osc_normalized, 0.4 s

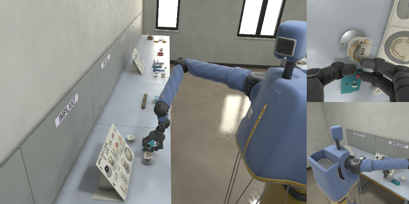R 667 -314 92, 32 -17 -93, 95 9 30, 5, tips 0 -14 158, 15 13 160, -15 14 159. Base. Camera 607 1045 1139, 3 -89 -45, -100 -6 4

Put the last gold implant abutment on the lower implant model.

[-0.005, -0.037, 0.073, -0.072, 0.084, 0.260, 0.93, 0.000, 0.000, 0.000, 0.000, 0.000, 0.000, 0.000, 0.000, 0.000, 0.000, 0.000, 0.000]
